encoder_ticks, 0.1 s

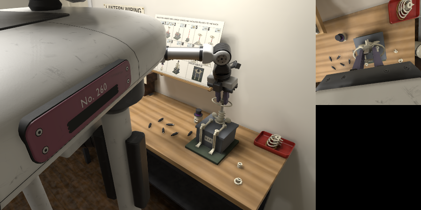R joints -20 103 86 101 89 84 -60, 720 -289 1025, 24 -10 -97, -38 -92 0, 24. Torso joints 661. Base. Camera -151 -328 1482, 81 31 -50, 35 -94 -2
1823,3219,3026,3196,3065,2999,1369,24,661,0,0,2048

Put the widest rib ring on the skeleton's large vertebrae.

1822,3196,3055,3208,3095,2975,1357,15,661,0,0,2048
